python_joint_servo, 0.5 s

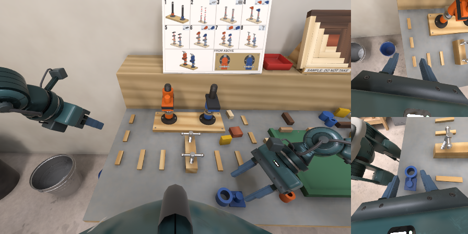R joints 88 81 -114 129 -58 51 -79, 272 -185 88, -18 69 -70, 97 25 0, 56. L joints 103 78 -100 133 -104 65 38, 420 259 182, 47 -18 -87, -35 -94 0, 56. Torso joints 372. Base. Head 0 44. Camera 111 0 504, 72 0 -69, 0 -100 0
right.servo_j([1.543, 1.420, -1.983, 2.245, -1.016, 0.898, -1.378])
right.gripper.move(0.056)
left.servo_j([1.797, 1.359, -1.753, 2.314, -1.821, 1.139, 0.666])
left.gripper.move(0.056)
torso.move(0.372)
base.move(0.000, 0.000, 0.000)
head.move(-0.001, 0.767)

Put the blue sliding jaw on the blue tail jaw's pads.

right.servo_j([1.463, 1.265, -2.086, 2.250, -1.150, 0.651, -1.273])
left.servo_j([1.803, 1.359, -1.749, 2.314, -1.812, 1.146, 0.663])
torso.move(0.369)
